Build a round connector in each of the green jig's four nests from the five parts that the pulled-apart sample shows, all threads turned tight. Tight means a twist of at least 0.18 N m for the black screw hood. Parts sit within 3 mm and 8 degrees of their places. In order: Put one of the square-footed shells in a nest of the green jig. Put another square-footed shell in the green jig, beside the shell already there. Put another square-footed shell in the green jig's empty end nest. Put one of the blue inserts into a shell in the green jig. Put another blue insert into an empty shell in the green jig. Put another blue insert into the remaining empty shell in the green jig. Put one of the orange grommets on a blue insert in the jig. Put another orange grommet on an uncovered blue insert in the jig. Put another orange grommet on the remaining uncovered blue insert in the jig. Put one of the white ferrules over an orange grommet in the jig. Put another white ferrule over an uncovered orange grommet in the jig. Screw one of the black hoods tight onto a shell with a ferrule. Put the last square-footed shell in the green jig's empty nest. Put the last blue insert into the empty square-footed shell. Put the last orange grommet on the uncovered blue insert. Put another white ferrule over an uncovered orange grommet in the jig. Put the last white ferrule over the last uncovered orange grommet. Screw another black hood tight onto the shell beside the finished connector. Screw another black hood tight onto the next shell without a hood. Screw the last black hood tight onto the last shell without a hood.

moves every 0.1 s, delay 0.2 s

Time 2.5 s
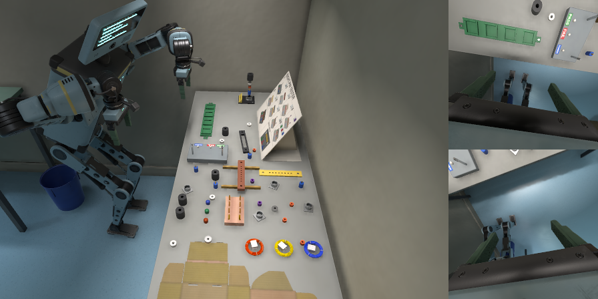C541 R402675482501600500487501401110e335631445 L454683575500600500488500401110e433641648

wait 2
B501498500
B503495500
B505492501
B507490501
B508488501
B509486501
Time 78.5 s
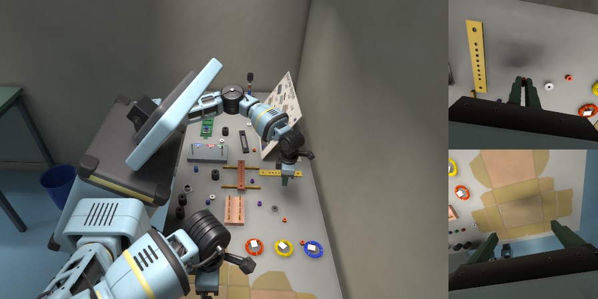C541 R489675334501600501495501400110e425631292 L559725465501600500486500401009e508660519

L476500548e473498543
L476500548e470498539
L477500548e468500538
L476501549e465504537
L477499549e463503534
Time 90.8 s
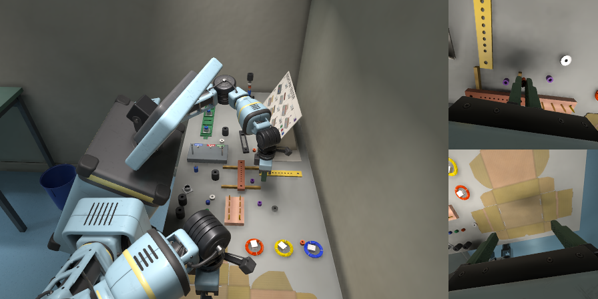C541 R489675334501600501495501400110e425631291 L538725472500600500486500401009e500658534

L478500548e463504539
L479499548e461504535
L479500548e459508533
L479501548e457511530
L480499548500499500500e454509527
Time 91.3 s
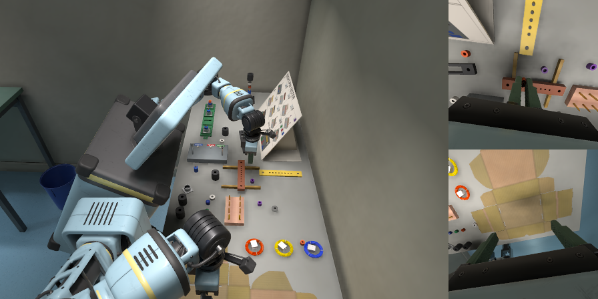C541 R489675334501600501495501400110e425631291 L527725498500600500486500401009e481660556

L479501548e454511523
L479500548
L479500548
L479500549
L479500549
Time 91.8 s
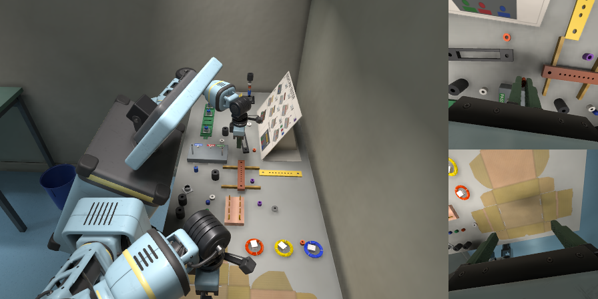C541 R489675334501600501495501400110e425631291 L515725525500600500487500401009e456666570

L479500548
L479500548
L479500549e465515499
L479500548
L480500548
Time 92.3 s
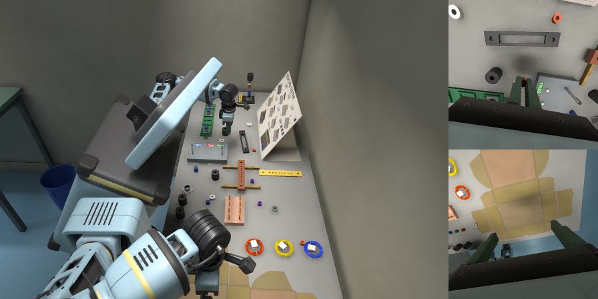C541 R489675334501600501495501400110e425631291 L503725551500600500487500401009e432673574

L479500549
L479499548e478509496
L479500548e481509496
L480500549e486505497
L479500549e490501498
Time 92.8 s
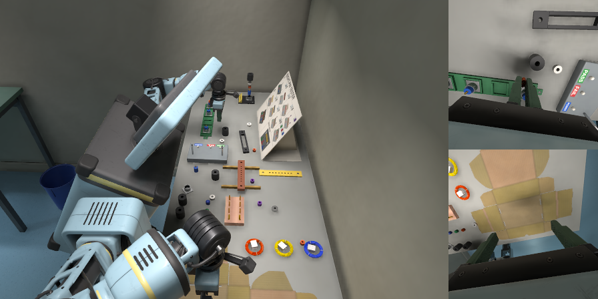C541 R489675334501600501495501400110e425630291 L492725578500600499487499401009e416679573

L480500547e492501498
L481501544e496501499
L484501538
L487502530
L492505520
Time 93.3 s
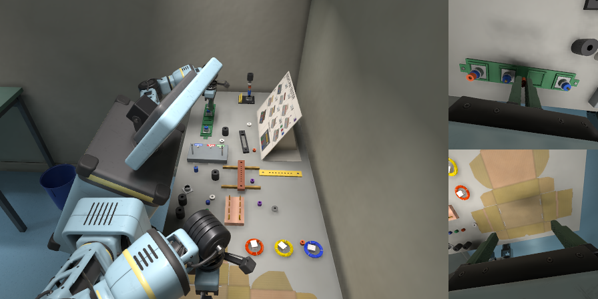C541 R489675334501600501495501400110e425631292 L480726605500600499487499401009e411681572

L495507512
L498505506
hold
hold
hold
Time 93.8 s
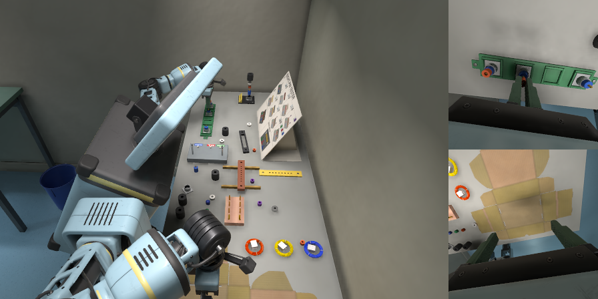C541 R489675334501600501495501400110e425631292 L477728611500600500487500401009e411680572

hold
L500502499
L500505499
L500506500
L500505500
L500506500
L500508500
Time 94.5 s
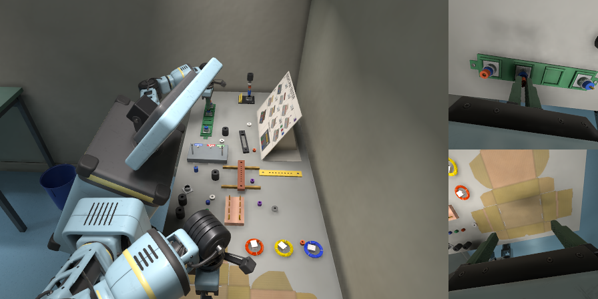C541 R489675334501600501495501400110e425631292 L477729611500600500487500401009e411680572

L500510500
L500512500
L500512500
hold
hold
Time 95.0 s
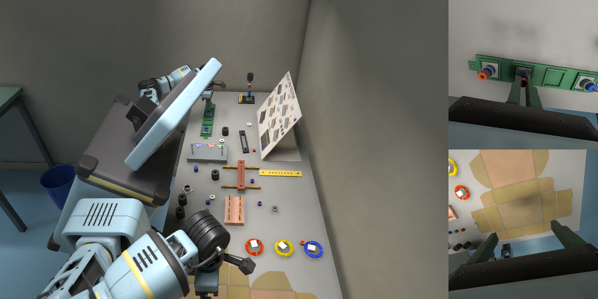C541 R489675334501600501495501400110e425631292 L477732611500600500487500401012e411680572

hold
L500503500
L500501500500501501513e500505499
Le500505499
L500501500500500500500
hold
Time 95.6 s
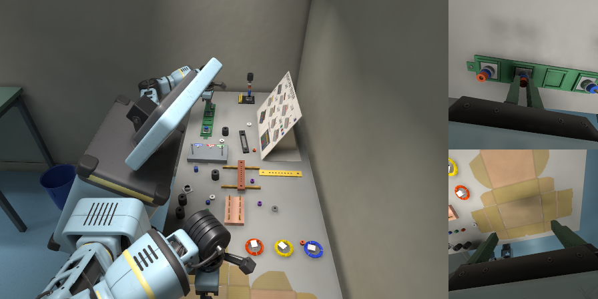C541 R489675334501600501495501400110e425631292 L477732611500600500486500401026e411682572

L500498500
L501492499
L502486495500501500503
L507486483500502499500
L512490472500503499500
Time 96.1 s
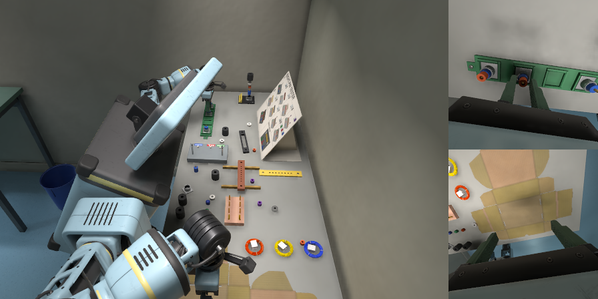C541 R489675334501600501495501400110e425631292 L477731610500600500486500401027e411681572

L517495461500503499500
L521497454500503499500e501502500
L522499450499503499500e505502501
L522500449499503499500e508499502
L522500450499504499500e512496503
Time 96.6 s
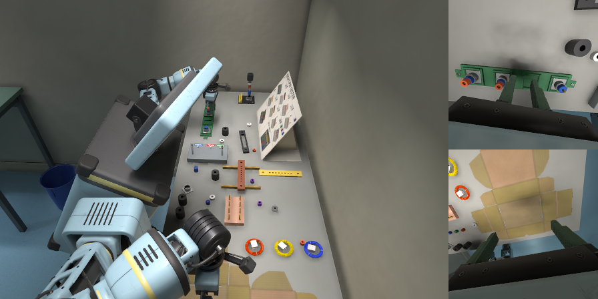C541 R489675334501600501495501400110e425631292 L486726591502600501481501402030e412681572

L522500451499504499500e516494504
L522500450499504499500e520493504
L522500450499504499500e523492504
L522500451499503498500e527491503
L521501451499503499500
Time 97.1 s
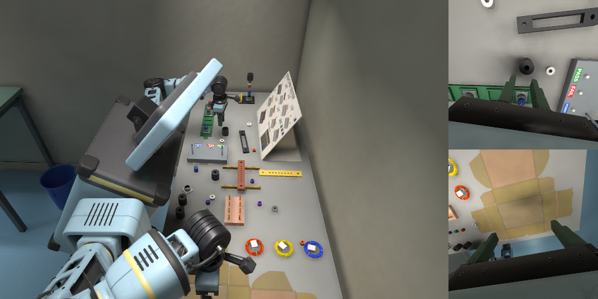C541 R489675334501600501495501400110e425631292 L498726564504600500474501403030e421678574

L522500450499504499500
L522500450499504499500
L522500450499504499500
L522500451499503499500
L521500451499503498500e545485490
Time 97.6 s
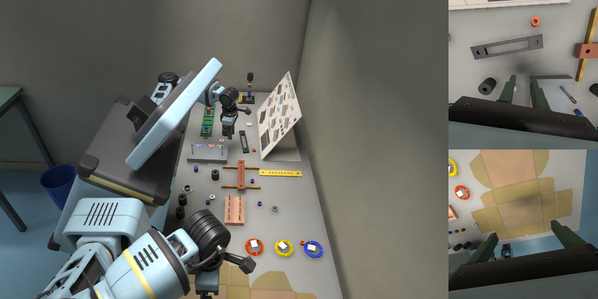C541 R489675334501600501495501400110e425631292 L509726540505600499468500405030e437672574

Re500498500 L521500451499504498500e546483487
L522500451499504499500e547484483
L522500451499503499500e548486478
L522500451499503499500
L522500451499504499500
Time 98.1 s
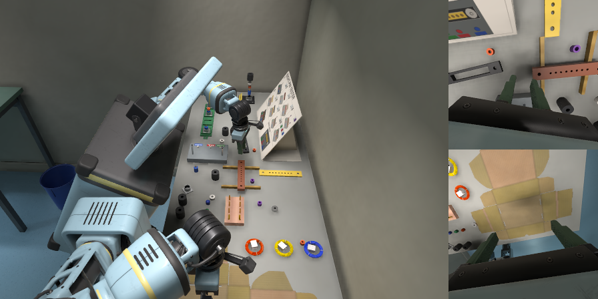C541 R489675334501600501495501400110e425630292 L522726510507600497462500408030e467663565

L522500451499504499500
L522499451499504498500e539492467
L522500451499503498500e537493464
L522500451499503498500e535495461
L522500451499504499500e533497458
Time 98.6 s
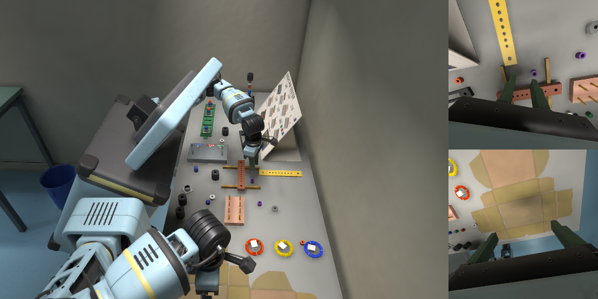C541 R489675334501600500495500400110e425631292 L533726486509600496456500410030e486659551

L522500451499504499500e529498458
L522500450499503498500
L522500451499503498500
L522499451499504499500
L522500451500504499500e517503452
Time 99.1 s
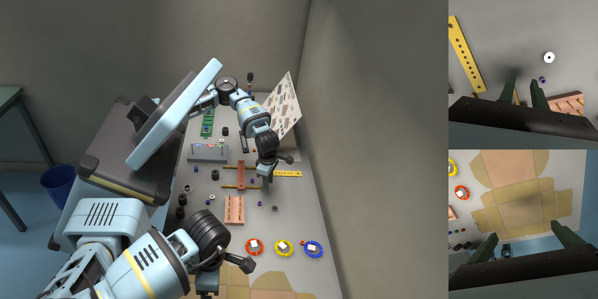C541 R489675334501600500495501400110e425631292 L546726456511599494450500413030e505658524

L522500451500503498500e514503450
L523499451499503498500e511505449
L523500451499504499500e507507448
L522501452499504499500
L521502454499503498500
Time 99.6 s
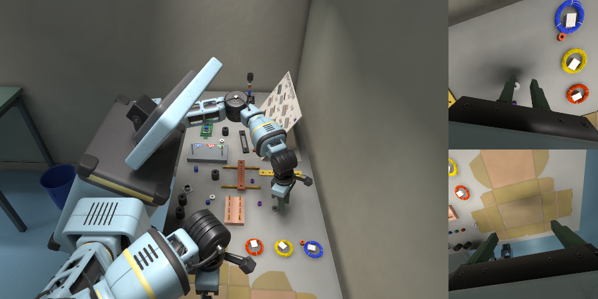C541 R489675334501600500495501400110e425630292 L557726432512599492445500416030e512660502

L519505459499503498500
L516510467499503498500
L512514474
L508518484500501499500
L505519493500502499500
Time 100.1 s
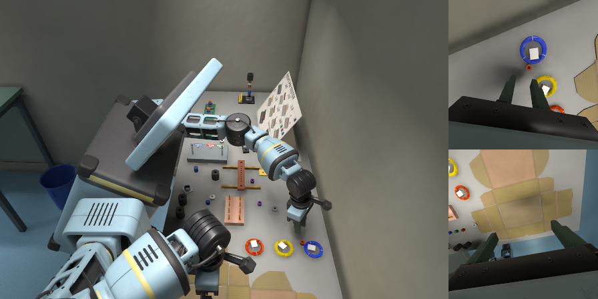C541 R489675334501600501495501400110e425631292 L567729408513599490440500420030e511667473

L503512498
L501504500
hold
hold
L501504500
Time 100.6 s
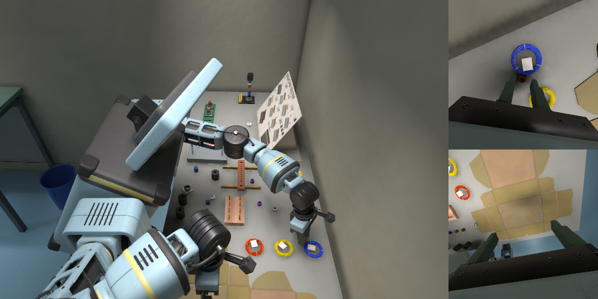C541 R489675334501600501495501400110e425631292 L569736404513599490438500421030e509673465

L501509500
L500511500
L500510500
L500508500
L500506500
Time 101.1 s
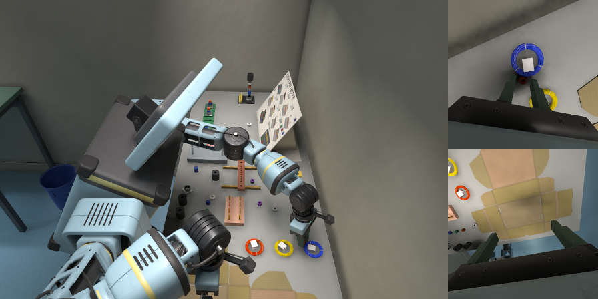C541 R489675334501600501495501400110e425631292 L569739404513599490438500421030e509675465

hold
hold
hold
L500500500500499500470
hold
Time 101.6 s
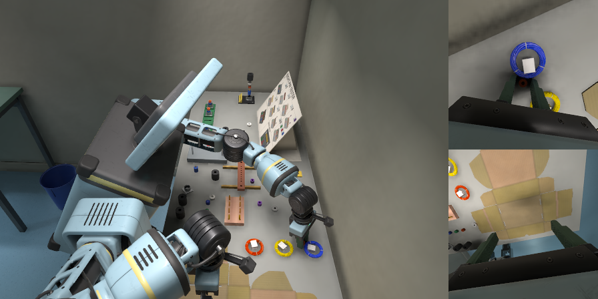C541 R489675334501600501495501400110e425631292 L569741404514599490438500421030e509676464

hold
hold
hold
hold
L499494497e499492501
L499484497
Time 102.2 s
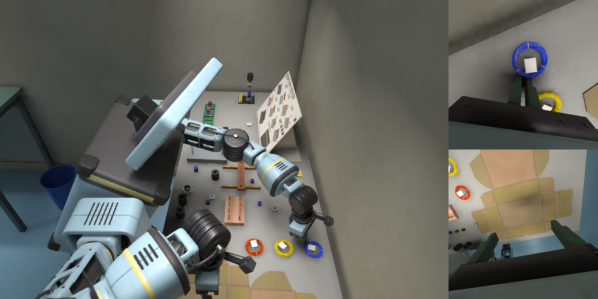C541 R489675334501600501495501400110e425631292 L570741405514599490439501421009e509676465

L499474500
L498472506
L496474514
L493479521
L490484529
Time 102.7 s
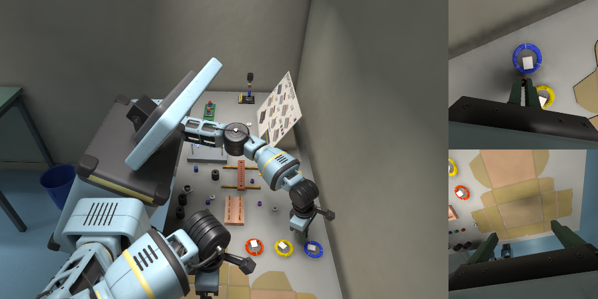C541 R489675334501600501495501400110e425631292 L569732405514598490439500421008e510670468

L487490537e504486550
L485495544e501486554
L483498548e497488556
L482500550e494493555
L481501552e490495555
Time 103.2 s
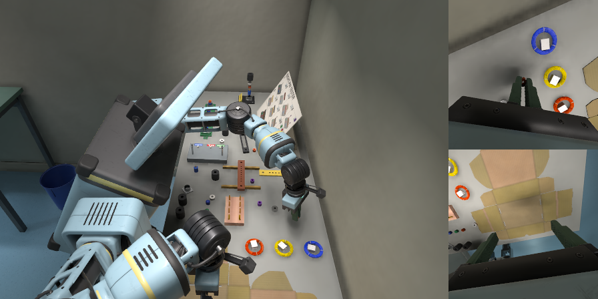C541 R489675334501600501495501400110e425630292 L563725422515598489439501421008e513662491

L480500552e486495554
L479500551e483498552
L479501551e479498549
L479500550e476497547
L478500550
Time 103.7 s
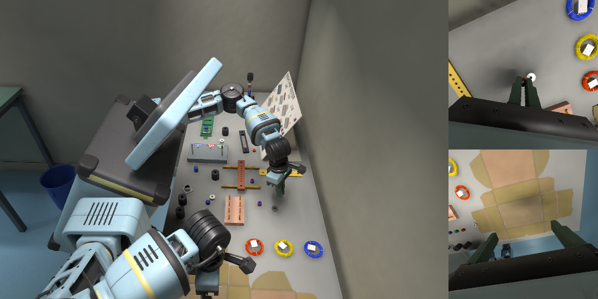C541 R489675334501600501495501400110e425631292 L553724450514598489439500421008e506659521

L478500550
L477500550
L476501548e463504541
L475500548e460505538
L474500547e457505535
